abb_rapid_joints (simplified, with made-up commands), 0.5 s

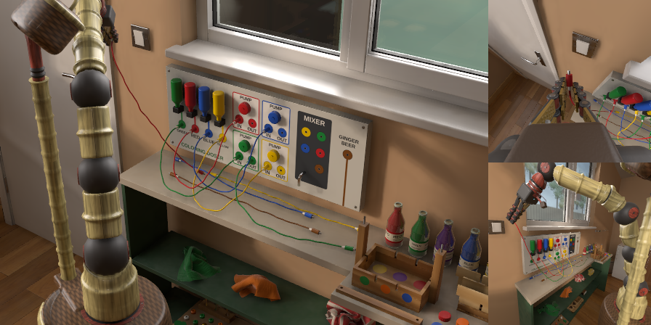R joints -67 17 -3 61 -13 65 18, 368 652 503, 44 51 -74, 77 -64 1, 13. Torso joints 13. Base. Camera -512 -1530 1346, 47 73 -50, 84 -54 0
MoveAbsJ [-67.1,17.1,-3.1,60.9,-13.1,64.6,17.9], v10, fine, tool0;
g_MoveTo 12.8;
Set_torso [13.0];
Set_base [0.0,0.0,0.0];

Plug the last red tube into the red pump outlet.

MoveAbsJ [-72.4,14.9,-5.6,57.3,-27.6,73.1,35.0], v300, fine, tool0;
g_MoveTo 11.0;
Set_base [0.2,0.0,0.0];
